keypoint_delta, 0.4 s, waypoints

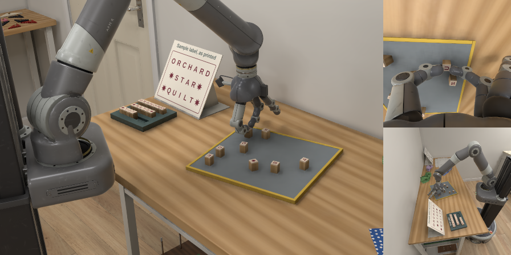R 133 710 1442, 3 100 3, 59 -4 81, 12, tips 0 -20 158, 30 123 159, 0 15 160, -30 123 159. Base. Camera 748, -2 44 90, 100 5 0

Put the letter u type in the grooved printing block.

R500489500507499510493500490t500505498i500487510m500492497r500487510 B500500500
